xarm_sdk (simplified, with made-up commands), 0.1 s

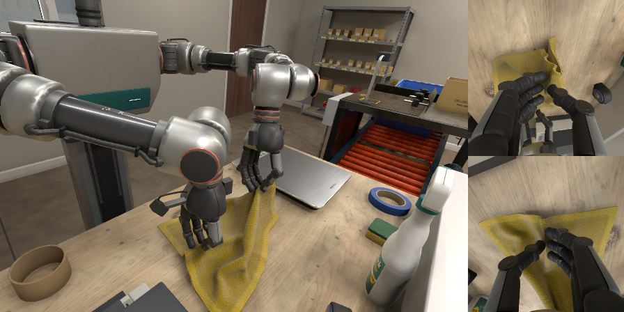R 653 -78 62, 0 0 -100, -98 20 0, 1, tips 0 -10 145, 23 8 146, 0 9 147, -23 8 146. L 660 94 124, 18 -17 -97, 98 3 18, 5, tips 0 11 145, 23 -9 146, 0 -12 148, -23 -9 146. Camera 912 -320 445, -56 68 -46, 74 67 8
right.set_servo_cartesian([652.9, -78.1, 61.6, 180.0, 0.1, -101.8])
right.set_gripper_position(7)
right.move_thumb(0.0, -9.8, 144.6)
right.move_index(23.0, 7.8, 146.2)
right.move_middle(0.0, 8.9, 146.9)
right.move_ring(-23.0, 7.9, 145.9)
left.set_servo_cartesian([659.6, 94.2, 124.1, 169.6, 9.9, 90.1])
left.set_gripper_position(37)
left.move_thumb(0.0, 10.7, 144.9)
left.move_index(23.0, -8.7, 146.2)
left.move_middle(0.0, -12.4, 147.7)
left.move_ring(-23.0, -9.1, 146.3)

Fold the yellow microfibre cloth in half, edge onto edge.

right.set_servo_cartesian([655.6, -78.4, 51.3, 179.9, 0.1, -101.8])
right.set_gripper_position(0)
right.move_index(23.0, 7.4, 145.9)
right.move_middle(0.0, 7.5, 146.1)
right.move_ring(-23.0, 8.2, 146.0)
left.set_gripper_position(0)
left.move_thumb(0.0, 9.0, 144.2)
left.move_middle(0.0, -9.8, 146.8)
left.move_ring(-23.0, -9.3, 145.8)
